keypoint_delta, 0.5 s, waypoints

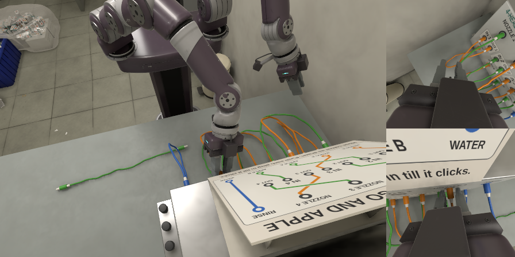R 59 569 175, -5 80 -59, -93 -25 -26, 25. L 327 527 445, 53 82 -23, -41 1 -91, 25. Base. Camera 1625, -3 87 49, 100 4 0

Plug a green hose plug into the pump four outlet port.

R502492507499500499499500500 L500500500 B500500500
